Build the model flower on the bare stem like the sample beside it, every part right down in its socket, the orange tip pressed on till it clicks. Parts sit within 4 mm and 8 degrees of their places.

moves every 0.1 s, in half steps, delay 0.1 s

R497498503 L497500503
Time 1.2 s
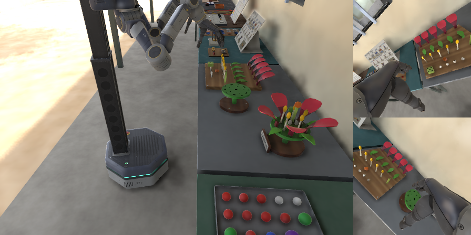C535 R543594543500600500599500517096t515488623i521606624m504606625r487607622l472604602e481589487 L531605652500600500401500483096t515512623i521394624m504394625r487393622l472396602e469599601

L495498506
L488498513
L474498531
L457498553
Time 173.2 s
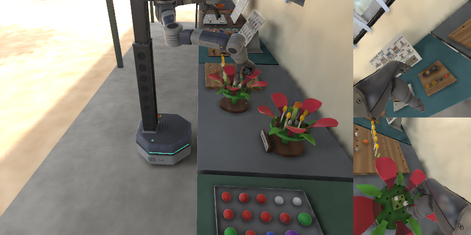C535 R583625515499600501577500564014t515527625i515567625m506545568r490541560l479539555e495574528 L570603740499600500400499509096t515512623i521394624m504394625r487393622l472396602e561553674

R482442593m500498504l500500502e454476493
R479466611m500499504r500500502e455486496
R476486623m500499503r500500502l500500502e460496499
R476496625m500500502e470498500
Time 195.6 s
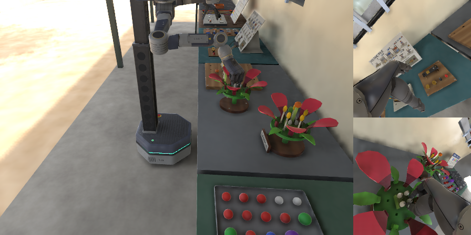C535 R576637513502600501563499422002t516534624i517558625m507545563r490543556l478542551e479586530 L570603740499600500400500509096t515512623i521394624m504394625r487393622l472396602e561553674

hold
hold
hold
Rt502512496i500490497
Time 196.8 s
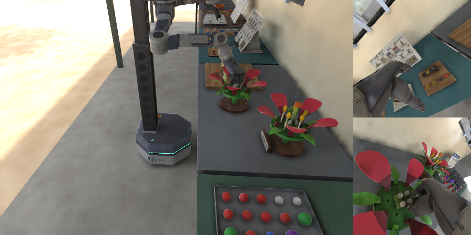C535 R576637513502600501563500422006t516532624i516561625m507545563r490543556l478542551e479586530 L570603740499600500400499509096t515512623i521394624m504394625r487393622l472396602e561553674

R497458506i499505500m500501504r500499504l501498505e501476493
R499432510i499504500m500499505r500497505l500498504e502460489
R501418531500498500500t499499500m500498507r500499506l501498504e505458488
R502416559500494500500m500499506l501498503e514462491
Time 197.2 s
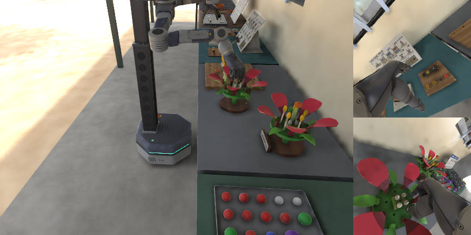C535 R576629514502600500563499422015t516526624i515567626m507545567r490541560l478540554e479581529 L570603740499600500400499509096t515512623i521394624m504394625r487393622l472396602e561553674

R502434589500490500500m500500505r500501503l501499503e520470494
R501460613500488500500r500500502e528480496
R502482624499488501500e541488497
R505494627499486501500r500499501l500500501e552498500
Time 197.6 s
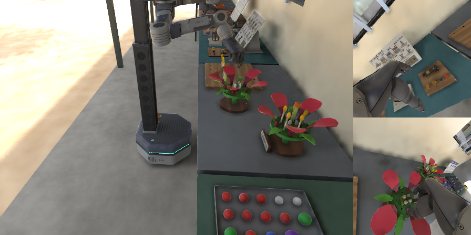C535 R577615532502600500568499426015t515526624i515568626m507544573r490541565l479538558e482575527 L570603740499600500400500509096t515512623i521394624m504394625r487393622l472396602e561553674

R505510627501486501500e564504505
R503524629501486501500r500500501l500501501e571510509
R502546627501486501500e581522518
R503568626500488500500e586534525
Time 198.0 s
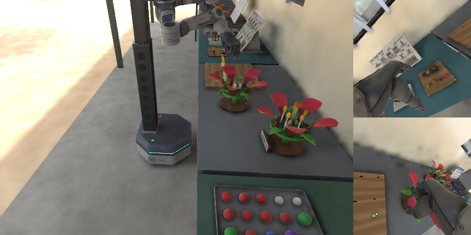C535 R578618563501600500576499435015t515526624i515568626m507544574r490540566l479539559e500577529 L570603740499600500400499509096t515512623i521394624m504394625r487393622l472396602e561553674

R503582620500488500500
R503586612499488501500
R500582582500490503500
R500572550e528538526
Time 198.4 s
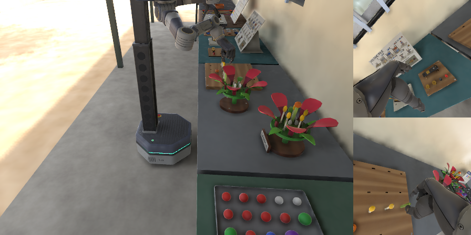C535 R579634585501600500581499441015t515526624i515568626m507544574r490540566l479539559e513585535 L570603740499600500400499509096t515512623i521394624m504394625r487393622l472396602e561553674

R498550523501498499500e512518514
R497526509e503510506
R497510500
hold
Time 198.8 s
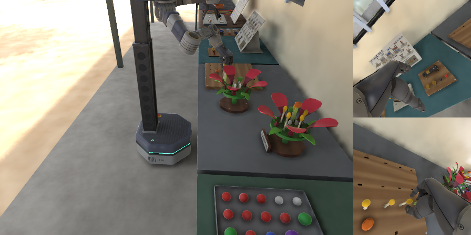C535 R579645592501600500582500443015t515526624i515568626m507544574r490540566l479539559e517590539 L570603740499600500400499509096t515512623i521394624m504394625r487393622l472396602e561553674

hold
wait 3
R499498499
hold
hold
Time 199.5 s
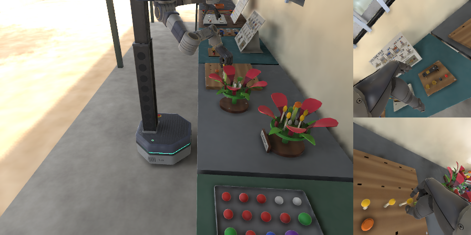C535 R579646592500600500582500443015t515526624i515568626m507544574r490540566l479539559e517591539 L570603740499600500400499509096t515512623i521394624m504394625r487393622l472396602e561553674

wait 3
Rt500505500i500494500
R497502503
Rt500505500i500494500
Rt500504500i501494500
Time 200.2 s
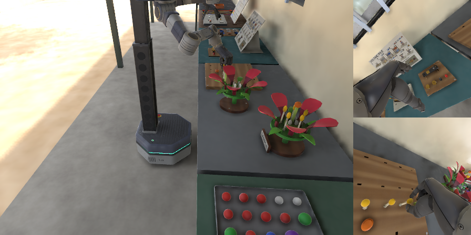C535 R579646592500600500582500443008t515530624i515563626m507544574r490540566l479539559e517591539 L570603740499600500400499509096t515512623i521394624m504394625r487393622l472396602e561553674

Rt500504500i501494500
Rt500505500i501494500
Rt500503499i500496499
Rt501507498i501493497m500500499r500500498l500500499
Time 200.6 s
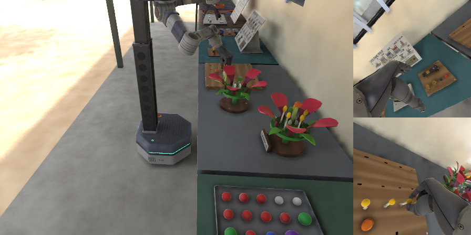C535 R579646592501600500582500443004t515533625i516559627m507544574r490540566l479539559e517591539 L570603740499600500400499509096t515512623i521394624m504394625r487393622l472396602e561553674

Rt501511496i502489495m500500497r500500497l500500497
R497496500t501512496i502489496l501500497
R497490500t501512496i502488496m500500497r500500497
R499478501m500500497r500500497l501501498
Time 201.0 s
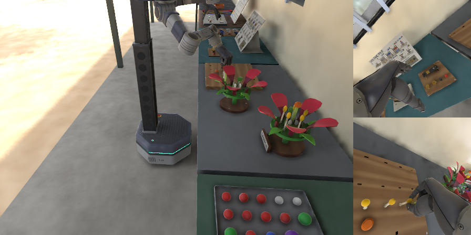C535 R579645592500600500582500443002t515534624i516558625m507544571r490540563l479539556e517591539 L570603740499600500400499509096t515512623i521394624m504394625r487393622l472396602e561553674

R499452501m500500497l500500498
R497426497t501510497i502490497m500500497r500500497l500500498e510470495
R497414486500504500500t501506498i501493498m500500497l500500498e505458488
R495410470500508500500t501505499i501494499m500500497r500501498l500501498e497458486
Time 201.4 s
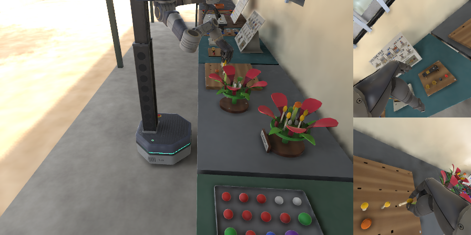C535 R579634591501600500582500443003t515534624i516558626m507544567r490540560l479540554e518587538 L570603740499600500400499509096t515512623i521394624m504394625r487393622l472396602e561553674

R492408447500514500500t501506499i501493498e481458479
R490408428500518500500t501507498r499501499e468454476
R490408420500520500500t501509497i501492497r499501499e462444476
R490410417500522500500t501510497i501491497m500501499r500501498l500501499e455418475
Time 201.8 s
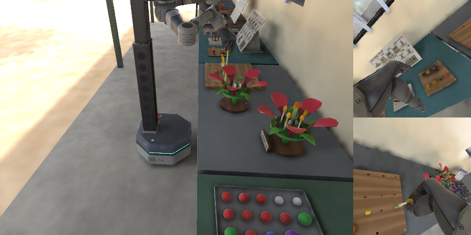C535 R577614579501600500575500434003t515533624i516558626m507544565r490541558l479541553e513578533 L570603740499600500400499509096t515512623i521394624m504394625r487393622l472396602e561553674

R490414417500524500500m500501498r500501498
R490422417500522500500l500501499e451426485 Le497500500
R490446417500522500500t501510497i502490496r500501499e454448490
R488468416499522501500t501507498i501494498e460480493
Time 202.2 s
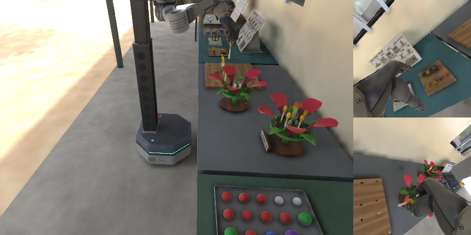C535 R576597560501600500562500422003t515533624i516558626m507545563r490542556l478542551e503562529 L570603740499600500400499509096t515512623i521394624m504394625r487393622l472396602e561553674

R488492416500522500500t501506499i501495499m500499501r500500501l501499501e466500496
R490512417500522500500m500499502r500499502l501499502e464508494
R490536417499522499500t500505499m500499503e470518497
R489558418499522499500r500500502
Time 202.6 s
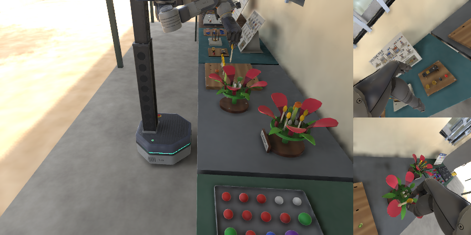C535 R574597541500600501548501412003t515533624i516559626m507544565r490542558l479541553e494560527 L570603740499600500400499509096t515512623i521394624m504394625r487393622l472396602e561553674

R489574424500522500500t500506498i500493497
R491582434500520500500t501507498i501492497e483544501
R493578455499512499500t501509497i501491497m500500499r500500499e489546503
R495566476499506499500t501510497m500501498r500500498l500500499e493546504
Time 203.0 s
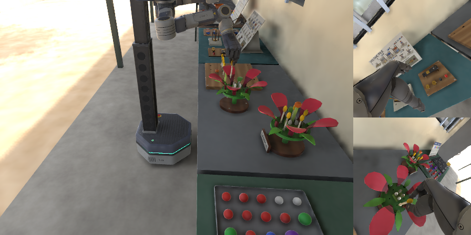C535 R572613525500600501534501406003t515533624i516558625m507544566r490542559l479541553e488568527 L570603740499600500400500509096t515512623i521394624m504394625r487393622l472396602e561552674

R498542493t501511497i501490497r499501497l500501498
R499520501t501507499i501493498m500501498
R497506503t501505499i501494498m499500500r499500500l500500501
Rm500499501r500499502
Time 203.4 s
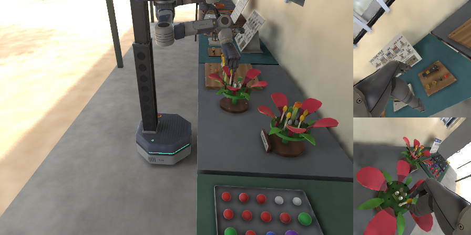C535 R572622523501600501533501406004t515533625i516558626m507545564r489543557l478542552e486575527 L570603740499600500400499509096t515512623i521394624m504394625r487393622l472396602e561552674

Rm500499502
Rl501499501
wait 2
R499498504
hold
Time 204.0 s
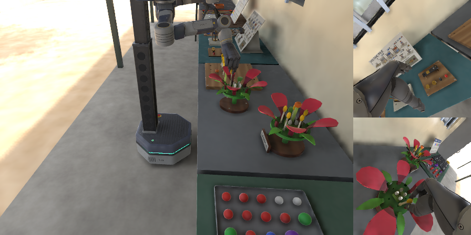C535 R572622523501600501533500406003t515533625i516558626m507544566r490542559l479540553e486575527 L570603740499600500400499509096t515512623i521394624m504394625r487393622l472396602e561552674

hold
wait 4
R497498506
R496500507
hold
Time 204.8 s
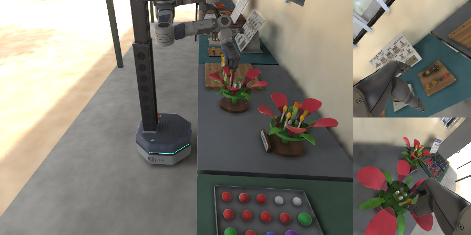C535 R572622524501600501533500406003t515533625i516558626m507544566r490542559l479540553e486575527 L570603740499600500400499509096t515512623i521394624m504394625r487393622l472396602e561552674

R496500504
R496502502
R497506500
R499506499503502503500
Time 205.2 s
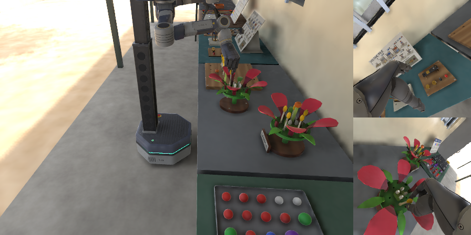C535 R572623524501600501533500406003t515533625i516558626m507544566r490542559l479540553e486576527 L570603740499600500400499509096t515512623i521394624m504394625r487393622l472396602e561552674

R500506497506502503500
hold
hold
R499498501
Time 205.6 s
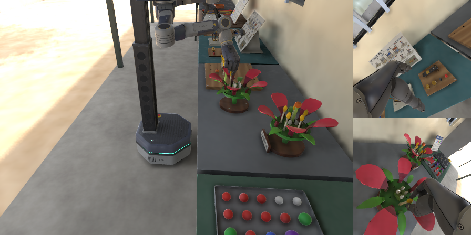C535 R572624523499600503532503405003t515533625i516558626m507544566r490542559l479540553e486577527 L570603740499600500400499509096t515512623i521394624m504394625r487393622l472396602e561552674

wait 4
R499504501
R499510501
R499510501500498500500
R497508500
